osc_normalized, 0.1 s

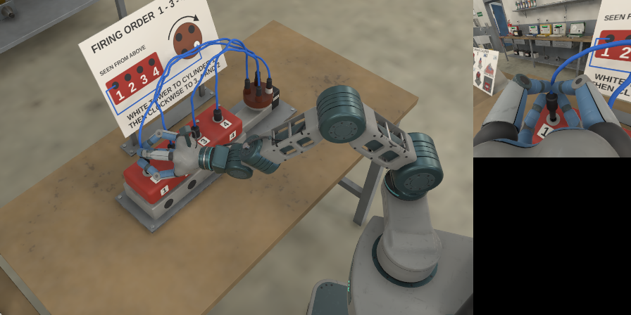R 754 -56 216, 99 5 -12, -5 -69 -72, 19, tips 0 -14 154, 11 0 153, 0 24 158, -26 0 159. Base. Camera 274 655 1214, 19 -59 -78, -96 -28 -2

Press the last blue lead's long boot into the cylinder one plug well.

[-0.002, 0.001, -0.008, 0.000, 0.000, 0.000, 0.95, 0.000, 0.000, 0.000, 0.000, 0.000, 0.000, 0.000, 0.000, 0.000, 0.000, 0.000, 0.000, 0.000, 0.000, 0.000]
